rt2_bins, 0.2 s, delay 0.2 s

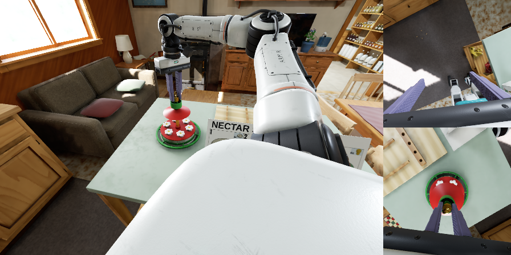R 443 -550 219, 0 0 -100, 43 90 0, 25. L 464 177 409, 0 0 -100, 0 -100 0, 128. Base. Head -62 40. Camera 110 -75 526, 36 -68 -64, -88 -47 0

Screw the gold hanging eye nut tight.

0 128 128 128 128 128 45 255 128 128 128 128 128 128 0 128 128 128 128 128
